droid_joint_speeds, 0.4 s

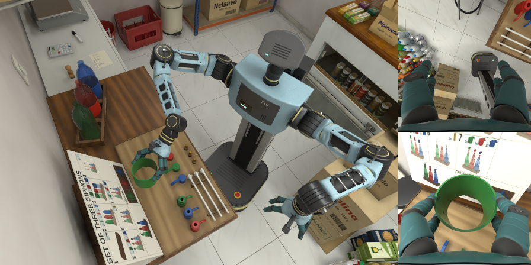R joints 113 46 -115 110 -135 56 -8, 626 -161 197, 82 4 -57, 4 -100 0, 91, tips 19 -51 131, 19 56 131, -19 53 131, -19 -49 131. L joints 143 57 -126 89 116 -101 116, 465 347 289, 0 0 -100, 0 -100 0, 112, tips 19 66 131, 19 -66 131, -19 -66 131, -19 66 131. Torso joints 686. Base. Camera 867 230 1165, -45 -31 -84, -64 76 7

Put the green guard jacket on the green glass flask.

[0.25, 0.37, 0.05, 0.07, 0.21, 0.39, -0.12, 0.32, 0.000, 0.000, 0.000, 0.000, 0.000, 0.000, 0.000, 0.000, 0.000, 0.000, 0.000, 0.000, 0.00, 0.00, 0.00, 0.00, 0.00, 0.00, 0.00, 0.00, 0.000, 0.000, 0.000, 0.000, 0.000, 0.000, 0.000, 0.000, 0.000, 0.000, 0.000, 0.000, 0.002, 0.000, 0.000, 0.000]
